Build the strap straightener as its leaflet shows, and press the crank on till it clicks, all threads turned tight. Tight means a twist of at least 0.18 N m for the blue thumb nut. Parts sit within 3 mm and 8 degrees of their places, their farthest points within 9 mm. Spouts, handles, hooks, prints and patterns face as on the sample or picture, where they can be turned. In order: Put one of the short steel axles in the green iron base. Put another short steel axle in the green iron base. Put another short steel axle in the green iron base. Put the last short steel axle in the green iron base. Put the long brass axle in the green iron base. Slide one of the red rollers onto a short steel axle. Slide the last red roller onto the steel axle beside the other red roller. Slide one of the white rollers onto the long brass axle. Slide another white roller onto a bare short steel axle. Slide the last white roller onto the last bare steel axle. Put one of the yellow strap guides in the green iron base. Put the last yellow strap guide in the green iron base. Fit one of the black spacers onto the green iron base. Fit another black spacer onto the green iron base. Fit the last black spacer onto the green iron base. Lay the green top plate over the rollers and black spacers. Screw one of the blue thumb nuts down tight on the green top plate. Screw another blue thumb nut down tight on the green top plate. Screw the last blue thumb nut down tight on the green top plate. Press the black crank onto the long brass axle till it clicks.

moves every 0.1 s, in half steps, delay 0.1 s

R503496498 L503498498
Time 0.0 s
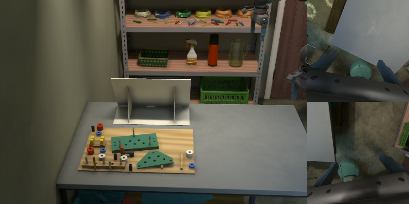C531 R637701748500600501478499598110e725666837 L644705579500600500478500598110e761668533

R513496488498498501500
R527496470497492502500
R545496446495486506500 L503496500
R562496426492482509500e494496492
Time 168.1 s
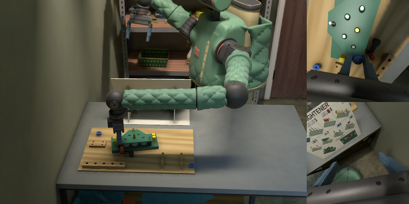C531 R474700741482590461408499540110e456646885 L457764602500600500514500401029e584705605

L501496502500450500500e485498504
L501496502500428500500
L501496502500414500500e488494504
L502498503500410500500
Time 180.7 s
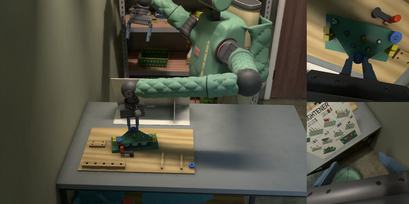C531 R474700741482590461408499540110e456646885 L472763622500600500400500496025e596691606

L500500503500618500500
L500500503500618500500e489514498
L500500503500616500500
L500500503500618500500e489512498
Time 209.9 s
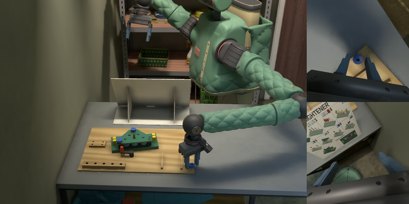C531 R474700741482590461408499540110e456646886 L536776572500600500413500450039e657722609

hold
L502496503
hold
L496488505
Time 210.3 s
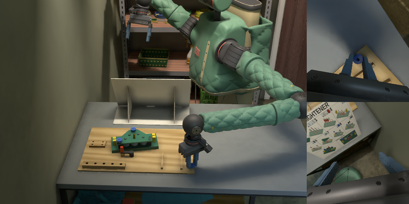C531 R474700741482590461408499540110e456646886 L537776572500600500413500450025e657722609

L487470512
L466458528
L440456547
L423460560
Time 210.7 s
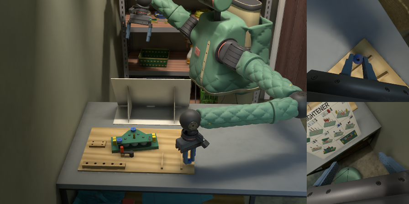C531 R474700741482590461408499540110e455646886 L532771575500600500413500450025e655721608

L418464564e424458482
L418464567e421454484
L418462567e418454487
L416464568e414456489
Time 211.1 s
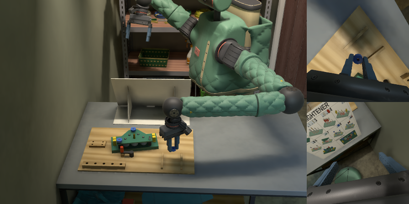C531 R474700741482590461408499540110e456646885 L512763590500600500413501450025e638710604

L416466565
L420468563
L428472557
L446482545
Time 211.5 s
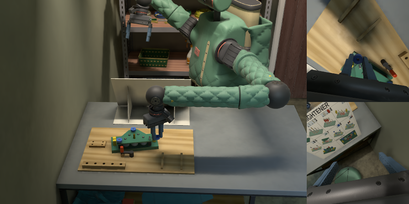C531 R474700741482590461408499540110e456646885 L498758601500600500413500450025e626704603

L467494530
L484500515
L495504506
hold
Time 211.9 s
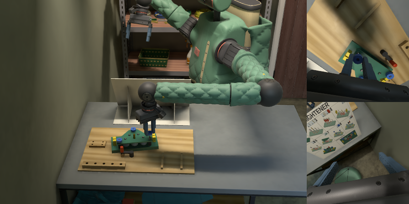C531 R474700741482590461408499540110e456646885 L491757606500600500413500450025e618702603

hold
hold
L501502502
L501508502
L502514503e487498500
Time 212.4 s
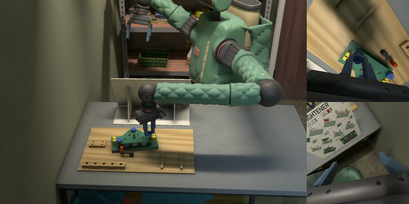C531 R474700741482590461408499540110e456646886 L491758606500600500413500450025e617702603

L502516503
L500508503
L501504502
L501504502
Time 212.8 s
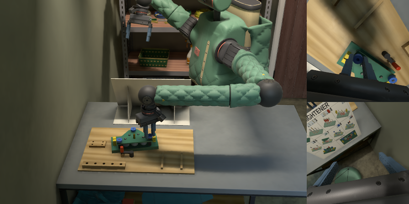C531 R474700741482590461408499540110e456646885 L491761606500600500413500450025e617702603

L502506503500504500500
L501504504500524500500
L501500502498548501500
L501500502500578500500e487500500
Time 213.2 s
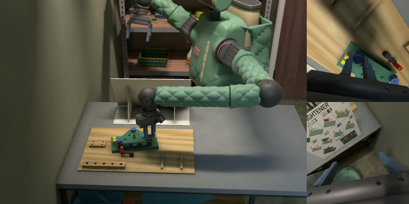C531 R474700741482590461408499540110e456646885 L491763606500600500408500460025e618703603

L501500502500602500500
L501500502500616500500
L501500502500616500500e489506498
L501500502500618500500
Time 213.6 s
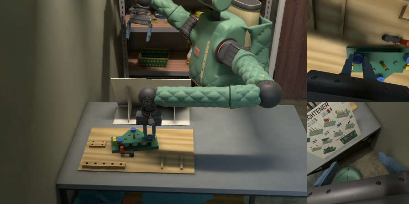C531 R474700741482590461408499540110e456646885 L491763606500600500404500529025e618704602

L501500502498620501500e487502500
L501500502498620501500
L500500503500620500500
L500500503500620500500e489504498
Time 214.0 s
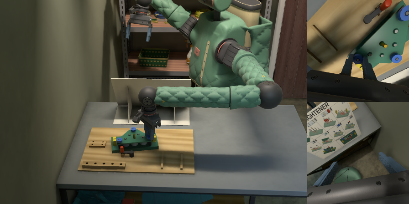C531 R474700741482590461408499540110e456646885 L491763606500600500448500586025e618705602

L500500503500618500500
L501500502500618500500e492504499
L502500503500618500500
L502500503500618500500e487502500
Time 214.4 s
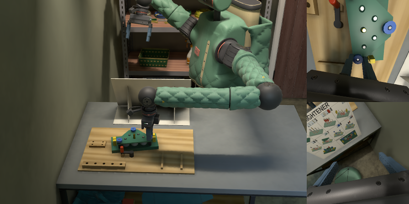C531 R474700741482590461408499540110e456646885 L491763606500600500539500592025e618706602

L501500504500618500500
L501500504500616500500
L501500504500620500500e492504499
L501500504500620500500
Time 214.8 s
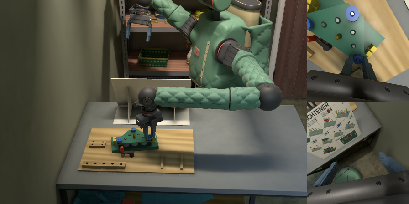C531 R474700741482590461408499540110e456646885 L491763606500600500594500533025e618707602

L501500504500616500500
L501500504500618500500e492506499
L501500504500618500500
L502500503500620500500e490498500
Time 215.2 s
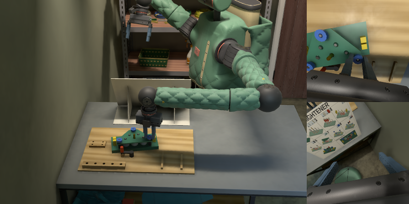C531 R474700741482590461408499540110e456646885 L491763606500600500588500452025e617708602

L502500503500612500500
L502500503500596500500
L501500504502570499500
L501500504502538499500
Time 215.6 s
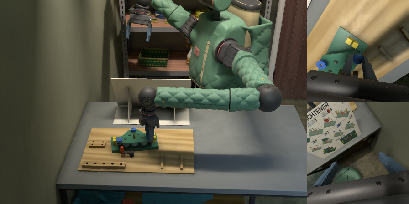C531 R474700741482590461408499540110e456646885 L491763606500600500534500406025e617708602

L501500504500514500500
hold
hold
L502500503500500500510
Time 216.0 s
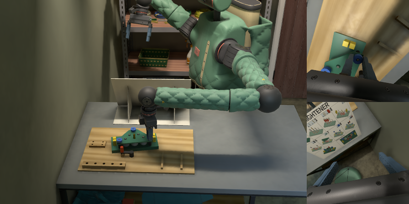C531 R474700741482590461408499540110e456646885 L491763606500600500523499403025e617709602

L502500503500500500505
hold
hold
L500494503
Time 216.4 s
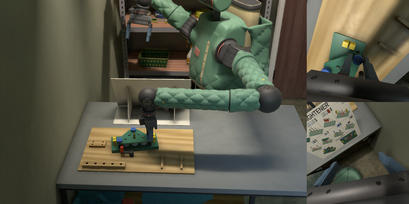C531 R474700741482590461408499540110e456646885 L491764606500600500523500403030e618709602

hold
L500496503500496500500
L501496502500478500500
L501496502500452500500e490496500
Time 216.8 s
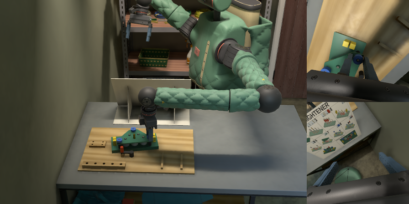C531 R474700741482590461408499540110e456646885 L491763606500600500526500403030e617709602

L501496502500420500500
L501496504500398500500e493492500
L501496504500386500500
L500494503500384500500
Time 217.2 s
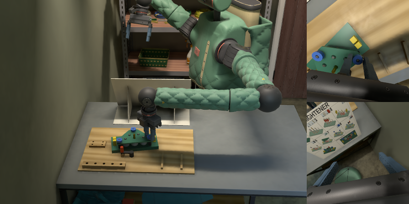C531 R474700741482590461408499540110e456646885 L491763606500600500582500443030e617708602

L501496502500384500500e490496500
L501496502500382500500
L501494502500384500500e488490501
L501496502500384500500
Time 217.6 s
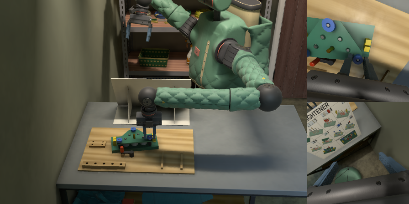C531 R474700741482590461408499540110e456646885 L491763606500600501599500512030e618707602

L500496503499386498500
L501496504499382498500e487498500
L502496503500382500500
L501496502498382501500e493494500
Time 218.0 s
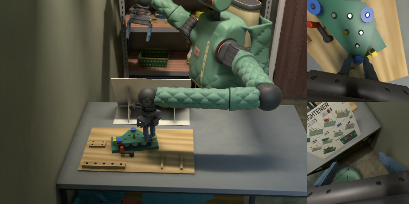C531 R474700741482590461408499540110e456646885 L491763606500600500559500581030e617706602

L501496502500382500500
L500494503500382500500e486490501
L501496502500382500500
L501496502500380500500
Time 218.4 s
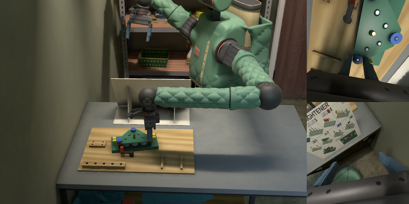C531 R474700741482590461408499540110e456646885 L491763606500600500469500595030e618705602

L502498503500384500500e488492501
L501498502500384500500
L500494503500384500500
L502496503500384500500e490496500
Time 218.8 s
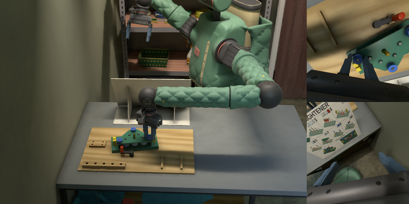C531 R474700741482590461408499540110e456646885 L491763606500600500413500550030e618704603

L502496503500384500500
L500496503500388500500
L500496503500406500500e486494501
L501496502500430500500
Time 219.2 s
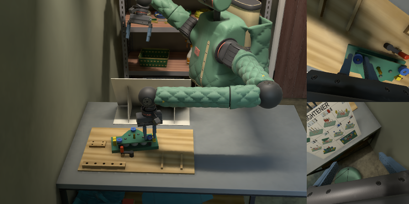C531 R474700741482590461408499540110e456646885 L491763606500600500406500466030e617703603

L501494502500462500500
hold
hold
L502498503500500500492
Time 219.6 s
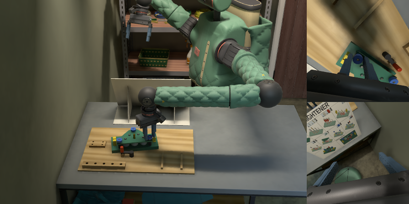C531 R474700741482590461408499540110e456646885 L491763606500600500413500450030e617703603

hold
hold
hold
L501496502498504501500
L501496502498524501500
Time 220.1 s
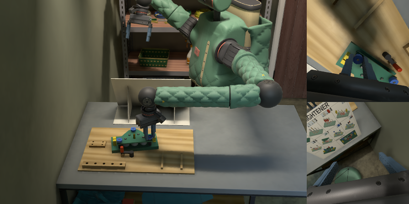C531 R474700741482590461408499540110e456646885 L491763606500600500413500450025e618703603

L501496502500548500500
L500496503500578500500e487498500
L500496503500602500500
L500496503500614500500
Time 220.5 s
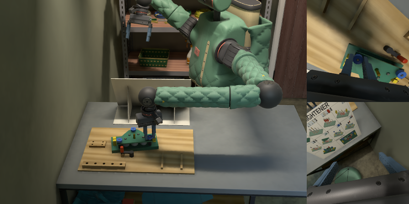C531 R474700741482590461408499540110e456646885 L491763606500600500402500480025e618703603

L502496503500614500500e492504499
L502496503500616500500
L502496503500618500500
L501496502500616500500e492504499
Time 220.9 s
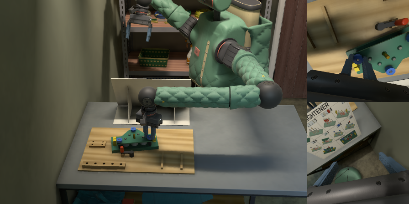C531 R474700741482590461408499540110e456646885 L491763606500600500425500567025e618705602

L500496503500616500500
L500496503500618500500e487500500
L500496503500618500500
L502496503500616500500e492506499
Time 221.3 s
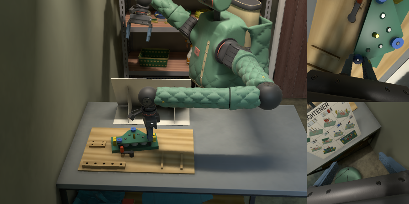C531 R474700741482590461408499540110e456646885 L491763606500600500489500599025e617705602

L502496503500618500500
L502496503500618500500e492504499
L502496503500618500500
L501496504500614500500e487500500
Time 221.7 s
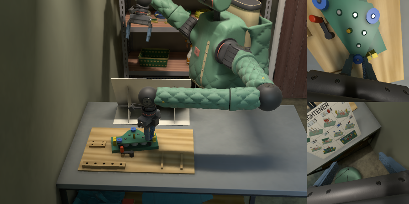C531 R474700741482590461408499540110e456646885 L491763606500600500566500575025e618707602

L500496503500618500500
L500496503500618500500e487502500
L502496503500616500500
L502496503500616500500e487500500
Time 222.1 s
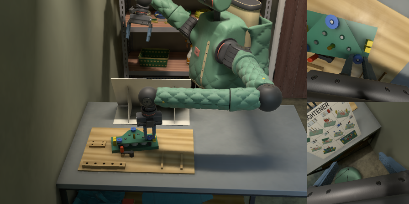C531 R474700741482590461408499540110e456646885 L491763606500600500600500491025e618707602

L502496503500616500500
L501496504500618500500
L501496504500614500500e489506498
L500496503500596500500
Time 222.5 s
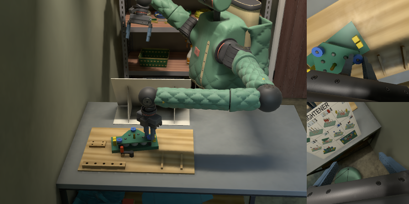C531 R474700741482590461408499540110e456646885 L491763606500600500569500428025e618708602

L501496502500568500500
L502496503500538500500
hold
hold
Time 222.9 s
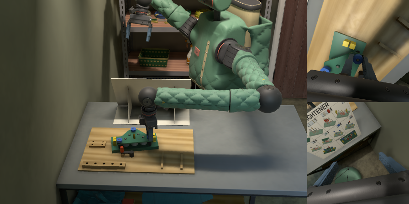C531 R474700741482590461408499540110e456646886 L491763606500600500524500403025e618709602

hold
L500496503500500500510
L500496503500500500504
hold
hold
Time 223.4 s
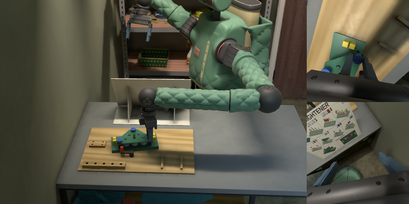C531 R474700741482590461408499540110e456646885 L491763606500600500522500403035e618709602

hold
L502496503
L502496503500486500500
L501496502500464500500e486494501
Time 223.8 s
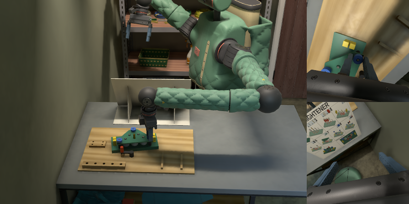C531 R474700741482590461408499540110e456646885 L491763606500600500523500403029e618709602

L501496502500436500500
L501496502500408500500
L502496503500390500500e490496500
L501496502500384500500
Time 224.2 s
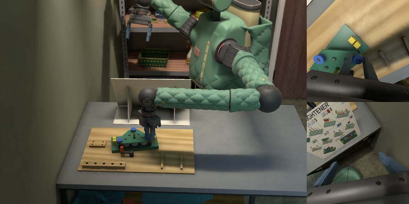C531 R474700741482590461408499540110e456646885 L491763606500600500576500435029e618708602

L500494503500384500500e486490501
L500496503499384498500
L501496504499384498500
L502498503500382500500e490496500
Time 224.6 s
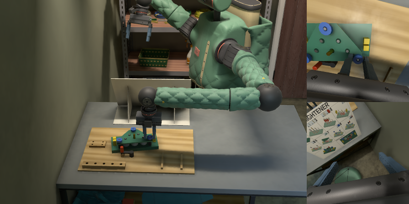C531 R474700741482590461408499540110e456646885 L491763606500600500600500502029e618707602

L501496502500384500500
L501494502500382500500
L501496502500382500500e490498500
L501498502500382500500
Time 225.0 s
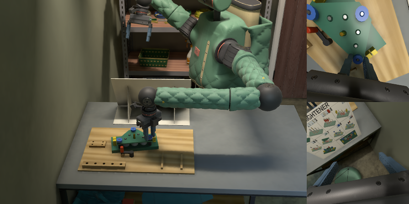C531 R474700741482590461408499540110e456646885 L491763606500600500558500582029e618707602

L500496503500384500500e486492501
L500496503500382500500
L501494502500384500500e486492501
L502498503500382500500
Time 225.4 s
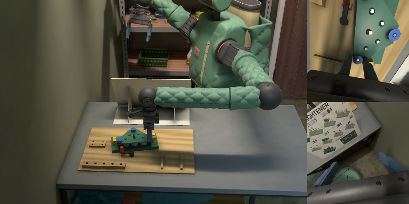C531 R474700741482590461408499540110e456646885 L491763606500600500489500599029e618706602

L502496503500382500500e488490501
L501496502500384500500
L500494503500384500500
L501498504500382500500e490496500
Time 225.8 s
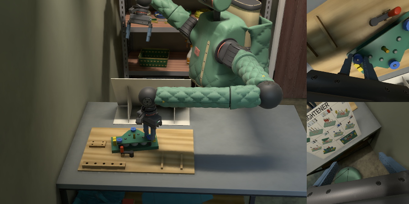C531 R474700741482590461408499540110e456646885 L491763606500600500414500550029e618704602

L501496502500382500500
L501494502500382500500
L501496502500394500500e486494501
L502498503500416500500
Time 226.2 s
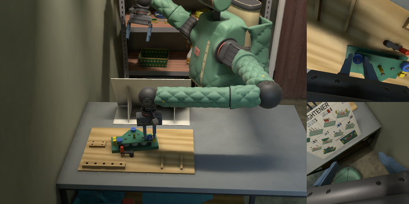C531 R474700741482590461408499540110e456646885 L491763606500600500404500472029e618703603

L501496504500448500500
L502496503500476500500
hold
L501496502
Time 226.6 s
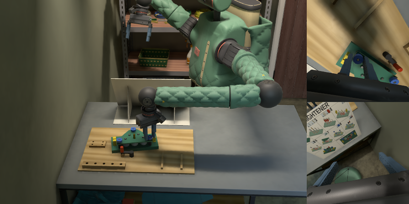C531 R474700741482590461408499540110e456646885 L491763606500600500413500450029e618703603

L500496503500500500493
hold
L501496502
hold
L501496502499514498500
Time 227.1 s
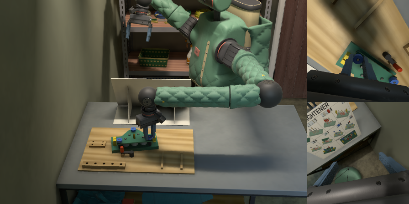C531 R474700741482590461408499540110e456646885 L491763606500600500413500450025e618703603

L501496502500536500496
L501496502500564500500e487500500
L501496502500592500500
L501496502498612501500e487500500
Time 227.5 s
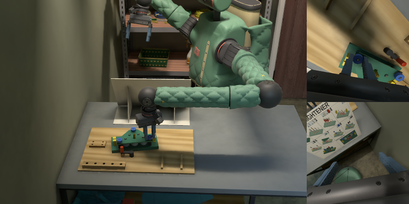C531 R474700741482590461408499540110e456646885 L491763606500600500402500480025e617704603

L501496502498616501500
L501496502498618501500
L501496502500614500500e489506498
L501496502500618500500
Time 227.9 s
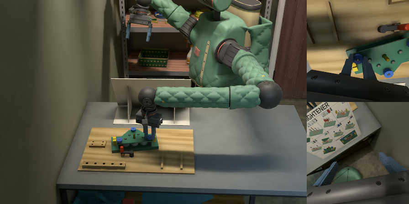C531 R474700741482590461408499540110e456646885 L491763606500600500418500558025e618705602

L500496503500618500500e492504499
L500496503500618500500
L500496503501620502500e487502500
L500496503501616502500
